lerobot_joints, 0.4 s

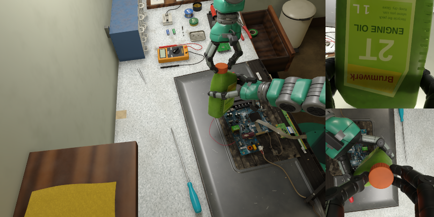R joints 1 14 -6 9 26 30 4, 724 -17 320, 9 31 -95, 99 7 12, 31, tips 0 -24 144, 12 24 146, -12 24 146. L joints -15 9 25 30 -52 -6 -120, 719 -11 222, 69 -60 -40, 72 64 26, 104, tips 0 59 146, 12 -62 147, -12 -61 147. Camera 904 526 939, 4 -56 -83, -99 10 -12
{"right_j1.pos": 1.4, "right_j2.pos": 14.1, "right_j3.pos": -5.8, "right_j4.pos": 9.5, "right_j5.pos": 25.9, "right_j6.pos": 30.3, "right_j7.pos": 4.5, "right_grip.pos": 24, "right_thumb_x.pos": 0.0, "right_thumb_y.pos": -23.6, "right_thumb_z.pos": 144.4, "right_index_x.pos": 11.5, "right_index_y.pos": 24.1, "right_index_z.pos": 146.0, "right_middle_x.pos": -11.5, "right_middle_y.pos": 24.4, "right_middle_z.pos": 146.0, "left_j1.pos": -15.0, "left_j2.pos": 8.6, "left_j3.pos": 25.3, "left_j4.pos": 30.2, "left_j5.pos": -52.1, "left_j6.pos": -6.2, "left_j7.pos": -120.3, "left_grip.pos": 82, "left_thumb_x.pos": 0.0, "left_thumb_y.pos": 59.4, "left_thumb_z.pos": 145.9, "left_index_x.pos": 11.5, "left_index_y.pos": -62.0, "left_index_z.pos": 146.9, "left_middle_x.pos": -11.5, "left_middle_y.pos": -60.9, "left_middle_z.pos": 147.0}

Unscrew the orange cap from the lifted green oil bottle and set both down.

{"right_j1.pos": 1.7, "right_j2.pos": 13.8, "right_j3.pos": -5.9, "right_j4.pos": 9.8, "right_j5.pos": 26.5, "right_j6.pos": 29.9, "right_j7.pos": -42.5, "right_grip.pos": 12, "right_thumb_x.pos": 0.0, "right_thumb_y.pos": 6.6, "right_thumb_z.pos": 130.1, "right_index_x.pos": 11.5, "right_index_y.pos": -0.9, "right_index_z.pos": 137.0, "right_middle_x.pos": -11.5, "right_middle_y.pos": -1.6, "right_middle_z.pos": 136.0, "left_j1.pos": -15.0, "left_j2.pos": 8.6, "left_j3.pos": 25.4, "left_j4.pos": 30.2, "left_j5.pos": -52.2, "left_j6.pos": -6.2, "left_j7.pos": -120.3, "left_grip.pos": 70, "left_thumb_x.pos": 0.0, "left_thumb_y.pos": 22.3, "left_thumb_z.pos": 144.8, "left_index_x.pos": 11.5, "left_index_y.pos": -30.0, "left_index_z.pos": 147.9, "left_middle_x.pos": -11.5, "left_middle_y.pos": -33.6, "left_middle_z.pos": 149.0}
